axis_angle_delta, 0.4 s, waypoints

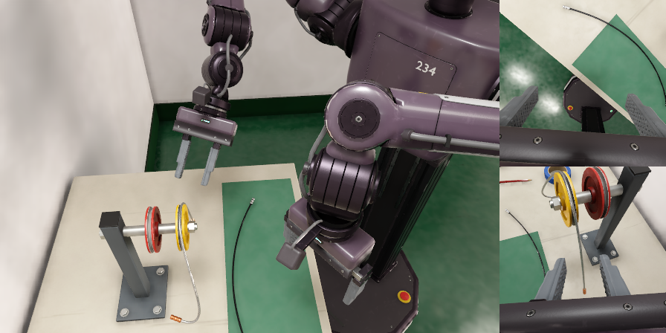R 524 -172 249, 65 32 -69, 57 -81 17, 41. L 497 123 266, 0 0 -100, 0 -100 0, 110. Camera 767 267 804, -45 -51 -73, -75 66 0

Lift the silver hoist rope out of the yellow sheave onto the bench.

right position: 0.2 0.3 0.1; rotation: 0.28 -0.74 0.61 1.4
left position: 0.0 0.0 0.0; rotation: -0.62 -0.78 0.08 0.1
